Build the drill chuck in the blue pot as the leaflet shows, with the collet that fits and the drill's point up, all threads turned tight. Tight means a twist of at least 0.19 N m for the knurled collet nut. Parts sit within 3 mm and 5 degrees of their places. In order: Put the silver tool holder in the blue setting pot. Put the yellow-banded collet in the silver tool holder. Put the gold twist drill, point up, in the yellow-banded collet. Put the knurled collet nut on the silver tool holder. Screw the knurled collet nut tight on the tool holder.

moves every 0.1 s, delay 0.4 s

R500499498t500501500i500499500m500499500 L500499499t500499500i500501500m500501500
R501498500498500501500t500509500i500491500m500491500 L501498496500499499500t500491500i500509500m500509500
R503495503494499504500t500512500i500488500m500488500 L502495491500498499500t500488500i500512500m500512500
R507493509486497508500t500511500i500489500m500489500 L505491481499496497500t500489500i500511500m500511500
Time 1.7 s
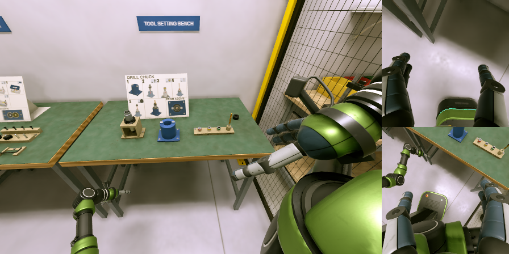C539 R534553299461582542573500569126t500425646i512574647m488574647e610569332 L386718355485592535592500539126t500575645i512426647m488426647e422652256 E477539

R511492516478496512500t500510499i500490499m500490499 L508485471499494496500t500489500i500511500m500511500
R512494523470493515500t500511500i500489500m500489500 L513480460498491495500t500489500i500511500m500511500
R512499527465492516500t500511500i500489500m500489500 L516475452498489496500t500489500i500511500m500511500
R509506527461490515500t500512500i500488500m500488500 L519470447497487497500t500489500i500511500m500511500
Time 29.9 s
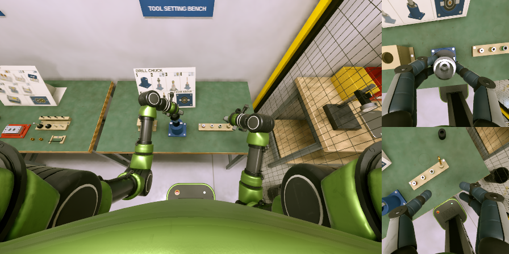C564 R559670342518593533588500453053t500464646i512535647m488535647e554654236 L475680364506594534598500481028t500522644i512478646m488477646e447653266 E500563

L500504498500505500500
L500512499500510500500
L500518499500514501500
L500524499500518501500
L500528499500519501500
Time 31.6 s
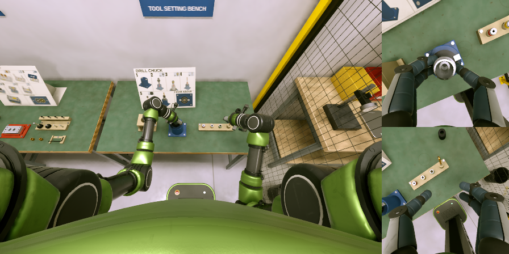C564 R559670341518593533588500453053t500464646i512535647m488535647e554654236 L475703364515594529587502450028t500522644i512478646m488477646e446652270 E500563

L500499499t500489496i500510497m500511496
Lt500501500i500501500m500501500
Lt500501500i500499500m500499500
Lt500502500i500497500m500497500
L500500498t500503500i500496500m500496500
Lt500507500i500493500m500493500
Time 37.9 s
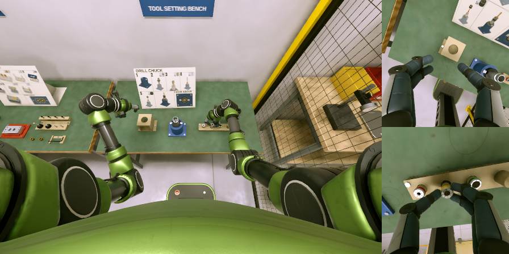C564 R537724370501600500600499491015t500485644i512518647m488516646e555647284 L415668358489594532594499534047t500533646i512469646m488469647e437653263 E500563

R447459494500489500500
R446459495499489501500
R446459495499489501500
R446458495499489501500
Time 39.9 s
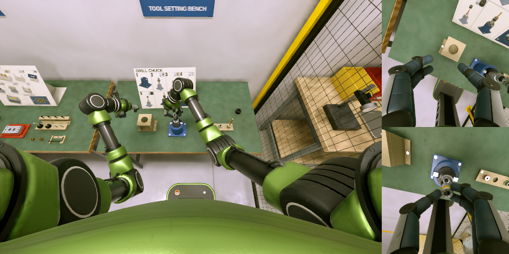C564 R475686365501600500594499534014t500485644i512518646m488515646e531639294 L415668358489594532594499534047t500533646i512469646m488469647e438653263 E500563

R501511498502500497500
R501514498502500496500
R501515498
R501514498
R501511499
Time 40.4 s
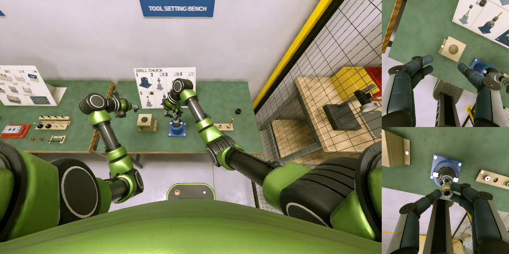C564 R475687365502600501594498534014t500485644i512518646m488515646e531639294 L415668358489594532594499534047t500533646i512469646m488469647e438653263 E500563

R501509499i500486495
R501505499
hold
hold
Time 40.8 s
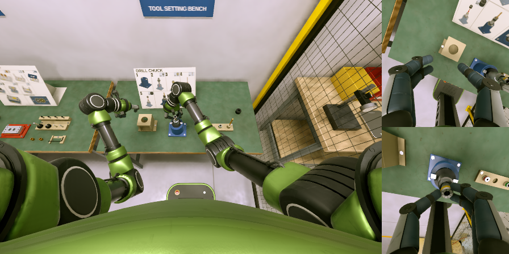C564 R475692365505600502594494534014t500485644i512518646m488515646e530639293 L415668358489594532594499534047t500533646i512469646m488469647e438653263 E500563

hold
Rt500509497i500490497m500494498
Rt500503499i500496499m500498499
Rt500499500i500501500m500501500
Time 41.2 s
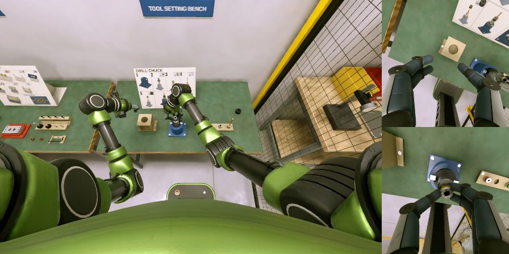C564 R475694365505600503594494534014t500485644i512517646m488515646e530639293 L415668358489594532594499534047t500533646i512469646m488469647e438653263 E500563

Rt500498500i500502500m500502500
R501502499t500497499i500504500m500504500
hold
Rt500498500i500504501
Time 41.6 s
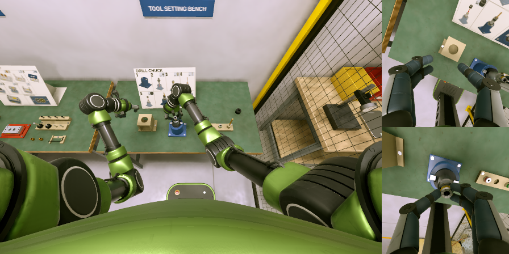C564 R475694365505600503594494534016t500483645i512517646m488515646e530639294 L415668358489594532594499534047t500533646i512469646m488469647e438653263 E500563

Rt500499500i500504501
Ri500505502
hold
Ri500501500
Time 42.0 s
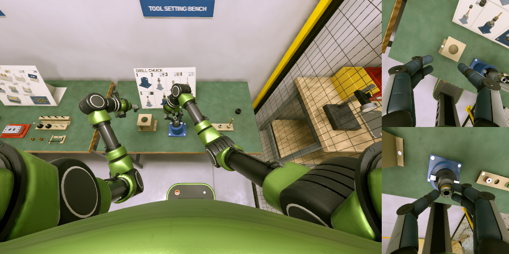C564 R475694365505600503594494534021t500480644i512519645m488519646e530639294 L415668358489594532594499534047t500533646i512469646m488469647e438653263 E500563

Rt500499501i500499500m500501501
Rt500498501m500502501
Rt500498501
hold
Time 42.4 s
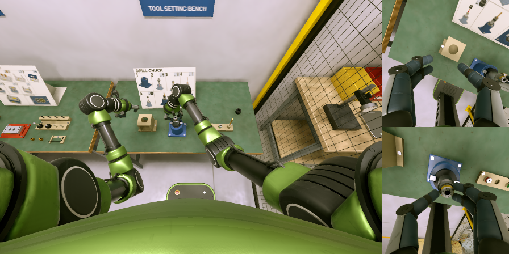C564 R475695365505600503594494534024t500480644i512523647m488519646e530639293 L415668358489594532594499534047t500533646i512469646m488469647e438653263 E500563

R501495499t500501500m500499500
R501488499t500505499i500496499m500496499
R506481499502500501500t500502500i500499500m500498500
R515477497506499503500t500506498i500495499m500495499
R528483496511499505500t500501500i500500501m500499500
R541494494516499507500t500499501i500499501m500501501
R551505493520500508500m500502501
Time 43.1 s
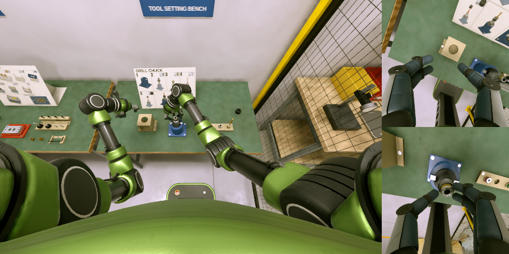C564 R475693365505600503594494534024t500479645i512521646m488520646e530639293 L415668358489594532594499534047t500533646i512469646m488469647e438653263 E500563

R555511492522499509500t500498501
R557513492524499509500
R557513493524499509500
R557514493524500509500
